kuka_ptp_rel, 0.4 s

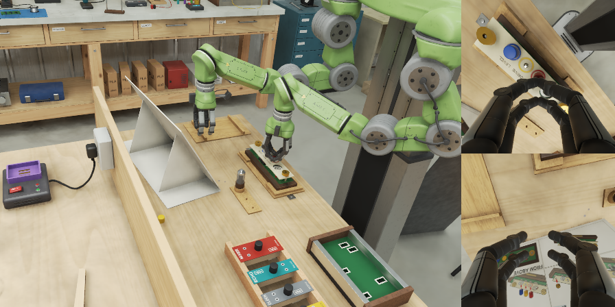R joints 12 -20 89 43 122 145 28, 478 -283 127, 0 0 -100, 14 99 0, 33, tips 18 -24 146, 18 24 147, -18 24 147, -18 -24 147. L joints -56 -36 92 50 50 -133 60, 283 -108 85, 0 -2 -100, -70 71 -1, 0, tips 18 4 145, 18 -5 145, -18 -4 145, -18 5 145. Torso joints 751. Base. Camera 955 866 837, -39 -75 -54, -91 41 8

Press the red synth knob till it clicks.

R: PTP_REL {A1 -0.12, A2 -0.50, A3 0.72, A4 0.03, A5 -0.34, A6 0.38, A7 -0.20}
R: GRIP(32.7)
L: PTP_REL {A1 0.85, A2 -0.45, A3 3.81, A4 1.26, A5 5.90, A6 -8.15, A7 6.35}
L: GRIP(8.0)
L: SET_thumb({thumb_x -0.2, thumb_y 49.8, thumb_z 24.0})
L: SET_index({index_x 0.0, index_y -60.7, index_z 38.3})
L: SET_middle({middle_x 0.0, middle_y -59.2, middle_z 37.3})
L: SET_ring({ring_x 0.0, ring_y 58.5, ring_z 36.5})
SET_torso({t1 -1.6})
